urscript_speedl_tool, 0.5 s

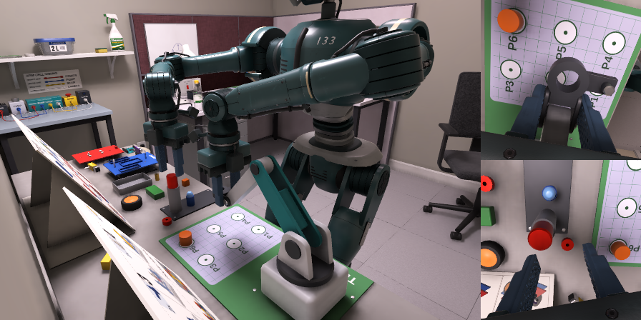R -187 308 697, 1 100 -1, 84 -1 -54, 48. L -39 335 590, 1 100 -2, 77 0 64, 34. Base. Camera 452, -1 38 92, 100 3 0

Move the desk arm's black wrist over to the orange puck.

speedl(in_tool([0.023, -0.030, -0.006, 0.00, 0.00, 0.00]), a=5) # right
rq_move(143) # right
speedl(in_tool([0.041, -0.107, 0.035, 0.00, 0.02, -0.41]), a=5) # left
rq_move(205) # left
set_base([0.000, 0.000, 0.000])
